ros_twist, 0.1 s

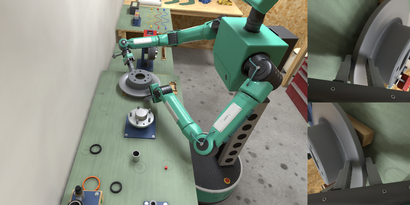R 610 -347 49, -27 72 -63, 21 -60 -77, 28. L 522 -108 44, 28 -70 -65, 26 -60 76, 29. Base. Camera 716 950 942, -16 -73 -67, -99 14 8

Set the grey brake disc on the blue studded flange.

right_twist: {linear: {x: -0.005, y: 0.001, z: 0.004}, angular: {x: 0.00, y: 0.00, z: 0.00}}
right_gripper: {position: 0.001}
left_twist: {linear: {x: -0.007, y: 0.002, z: 0.006}, angular: {x: 0.00, y: 0.00, z: 0.00}}
left_gripper: {position: 0.000}
cmd_vel: {linear: {x: 0.000, y: 0.000}, angular: {z: 0.00}}
